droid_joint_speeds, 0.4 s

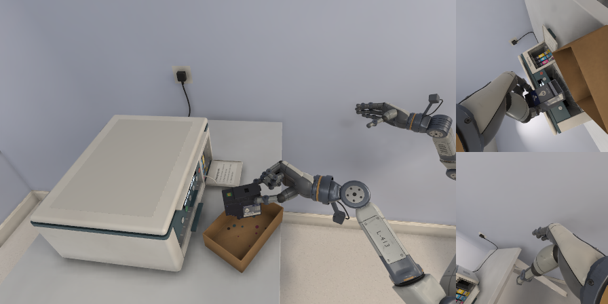R joints 29 14 -29 131 -2 -72 109, 505 -21 868, 62 76 -19, 78 -62 2, 96, tips 15 -12 123, 21 106 124, 4 106 125, -13 107 122, -28 104 102. L joints 131 104 -107 114 38 -51 -35, 440 548 928, 41 89 -21, -91 42 0, 18, tips 16 -25 124, 15 -70 125, 7 -45 63, -10 -42 56, -22 -42 51. Torso joints 309. Camera 102 838 1448, 64 -41 -65, -59 -81 -7

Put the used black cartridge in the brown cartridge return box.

[0.00, 0.00, 0.00, 0.00, 0.00, 0.00, 0.00, 0.00, 0.000, 0.000, 0.000, 0.000, 0.000, 0.000, 0.000, 0.000, 0.000, 0.000, 0.000, 0.000, 0.000, 0.000, 0.000, -0.17, 0.16, -0.28, 0.08, -0.47, 0.28, 0.39, 0.97, 0.000, 0.000, 0.000, 0.000, 0.000, 0.000, 0.000, 0.000, 0.000, 0.000, 0.000, 0.000, 0.000, 0.000, 0.000, 0.000]
